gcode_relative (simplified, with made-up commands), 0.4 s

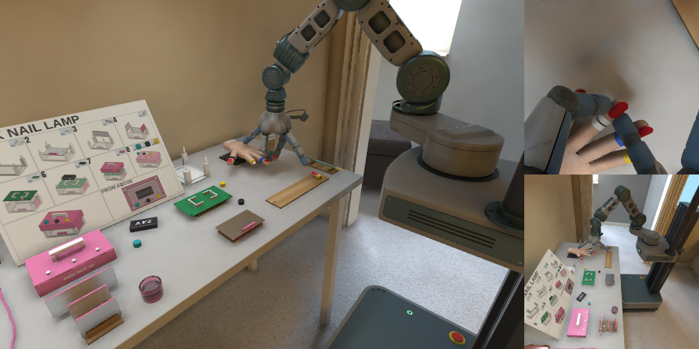R 570 19 57, 5 0 -100, -2 100 0, 10, tips 0 -14 156, 126 0 136, 0 15 156, -126 0 136. Base. Camera -12 731 468, 59 -66 -46, -75 -66 -3

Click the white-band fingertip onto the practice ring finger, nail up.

G91 G1 X6.5 Y0.5 Z-0.6 A0.0 B0.0 C0.0 S0.0
